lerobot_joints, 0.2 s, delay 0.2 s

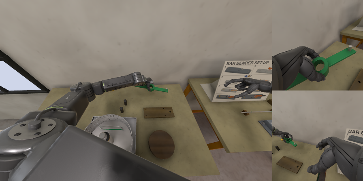R joints 72 62 -68 67 127 -68 -14, 577 -329 356, -25 59 -77, 92 38 -1, 63, tips 13 2 104, 20 77 106, 5 77 105, -8 34 56, -18 33 50. L joints 51 36 -67 93 36 -50 73, 597 84 187, 4 -43 -90, -100 -9 0, 47, tips 8 -7 105, 21 -67 106, 5 -68 106, -8 -34 48, -18 -34 43. Torso joints 861. Base. Head 21 52. Camera 129 26 725, 58 22 -79, 36 -93 0
{"right_j1.pos": 72.2, "right_j2.pos": 61.5, "right_j3.pos": -67.9, "right_j4.pos": 66.8, "right_j5.pos": 126.9, "right_j6.pos": -67.9, "right_j7.pos": -13.9, "right_grip.pos": 78, "right_thumb_x.pos": 12.5, "right_thumb_y.pos": 1.5, "right_thumb_z.pos": 104.4, "right_index_x.pos": 19.9, "right_index_y.pos": 76.6, "right_index_z.pos": 105.7, "right_middle_x.pos": 5.1, "right_middle_y.pos": 77.4, "right_middle_z.pos": 105.2, "right_ring_x.pos": -8.1, "right_ring_y.pos": 33.7, "right_ring_z.pos": 55.7, "right_little_x.pos": -18.3, "right_little_y.pos": 32.6, "right_little_z.pos": 49.6, "left_j1.pos": 51.0, "left_j2.pos": 36.2, "left_j3.pos": -67.2, "left_j4.pos": 92.5, "left_j5.pos": 36.2, "left_j6.pos": -50.3, "left_j7.pos": 72.8, "left_grip.pos": 59, "left_thumb_x.pos": 7.9, "left_thumb_y.pos": -7.3, "left_thumb_z.pos": 104.7, "left_index_x.pos": 20.7, "left_index_y.pos": -66.5, "left_index_z.pos": 105.7, "left_middle_x.pos": 5.1, "left_middle_y.pos": -68.0, "left_middle_z.pos": 105.6, "left_ring_x.pos": -7.8, "left_ring_y.pos": -34.4, "left_ring_z.pos": 48.2, "left_little_x.pos": -18.0, "left_little_y.pos": -34.2, "left_little_z.pos": 43.3, "t1.pos": 861.3, "forward.pos": 0.0, "left.pos": 0.0, "turn_left.pos": 0.0, "pan.pos": 21.0, "tilt.pos": 51.5}

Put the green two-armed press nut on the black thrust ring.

{"right_j1.pos": 72.0, "right_j2.pos": 61.9, "right_j3.pos": -67.8, "right_j4.pos": 67.3, "right_j5.pos": 127.0, "right_j6.pos": -67.7, "right_j7.pos": -13.9, "right_grip.pos": 78, "right_thumb_x.pos": 12.6, "right_thumb_y.pos": 1.6, "right_thumb_z.pos": 104.4, "right_index_x.pos": 19.9, "right_index_y.pos": 76.8, "right_index_z.pos": 105.7, "right_middle_x.pos": 5.1, "right_middle_y.pos": 77.6, "right_middle_z.pos": 105.2, "right_ring_x.pos": -8.2, "right_ring_y.pos": 33.5, "right_ring_z.pos": 55.6, "right_little_x.pos": -18.1, "right_little_y.pos": 32.8, "right_little_z.pos": 49.4, "left_j1.pos": 62.5, "left_j2.pos": 39.3, "left_j3.pos": -63.1, "left_j4.pos": 102.1, "left_j5.pos": 47.5, "left_j6.pos": -64.5, "left_j7.pos": 72.3, "left_grip.pos": 41, "left_thumb_x.pos": 15.5, "left_thumb_y.pos": -45.2, "left_thumb_z.pos": 94.8, "left_index_x.pos": 18.7, "left_index_y.pos": -48.0, "left_index_z.pos": 101.7, "left_middle_x.pos": 4.7, "left_middle_y.pos": -48.3, "left_middle_z.pos": 100.0, "left_ring_x.pos": -8.8, "left_ring_y.pos": -35.4, "left_ring_z.pos": 47.2, "left_little_x.pos": -18.0, "left_little_y.pos": -35.2, "left_little_z.pos": 42.3, "t1.pos": 862.2, "forward.pos": -0.1, "left.pos": 0.2, "turn_left.pos": 0.0, "pan.pos": 20.9, "tilt.pos": 51.5}
